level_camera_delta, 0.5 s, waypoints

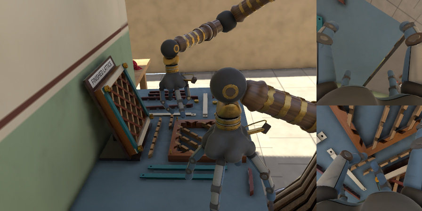R 30 615 1269, 3 99 -15, -99 1 -17, 20, tips 0 -20 179, 144 0 159, 0 20 179, -146 0 157. L 136 543 641, 0 100 0, 89 0 -46, 195, tips 0 110 179, 110 0 179, 0 -110 179, -110 0 179. Base. Camera 713, -4 42 91, 100 9 0

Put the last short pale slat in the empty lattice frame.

R477532543516535500501t500500500i503500498m500501500r501500500 L500500500 B500500500
